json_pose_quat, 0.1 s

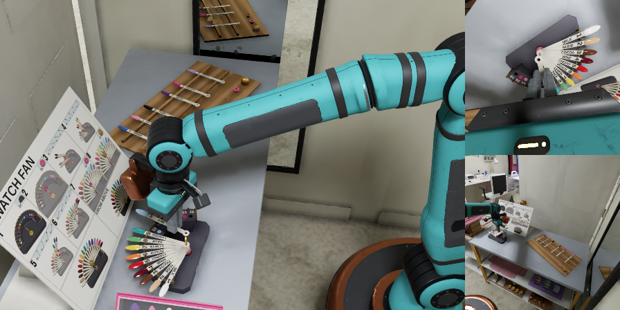R 699 -37 851, 0 0 -100, 59 81 0, 8. Camera 697 738 1729, -11 -74 -66, -99 12 3
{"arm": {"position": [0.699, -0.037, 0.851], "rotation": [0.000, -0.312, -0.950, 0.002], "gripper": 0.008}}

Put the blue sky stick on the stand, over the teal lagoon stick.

{"arm": {"position": [0.699, -0.035, 0.848], "rotation": [0.000, -0.312, -0.950, 0.001], "gripper": 0.000}}
